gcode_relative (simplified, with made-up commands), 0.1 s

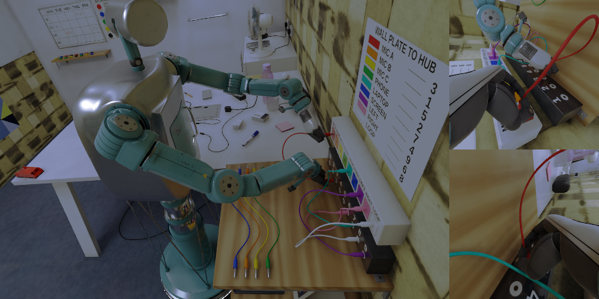R 629 -25 25, 63 -9 -77, -1 99 -12, 0, tips 19 38 104, 19 52 106, 7 44 64. L 629 73 169, 64 8 -76, 2 99 12, 0, tips 18 -38 104, 20 -52 105, 7 -45 63. Base. Camera 402 -749 778, -15 78 -60, 99 7 -15

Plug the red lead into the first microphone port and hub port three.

T1 G91 G1 X1.1 Y0.9 Z0.0
T2 G91 G1 X1.2 Y-1.5 Z-0.1 A0.0 B0.0 C0.0 S0.2
